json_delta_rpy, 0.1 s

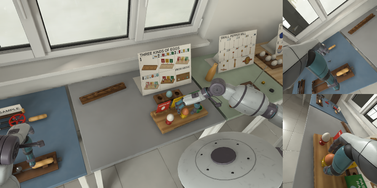R 596 -321 90, 0 1 -100, 46 89 1, 61, tips 21 17 153, 30 99 155, 6 99 154. L 579 507 261, 0 0 -100, -100 0 0, 119, tips 21 14 152, 30 -130 154, 6 -130 154. Base. Camera 110 311 1022, 57 -34 -75, -41 -91 10

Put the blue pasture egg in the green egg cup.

{"right": {"position": {"x": -0.4, "y": -0.9, "z": 8.0}}}
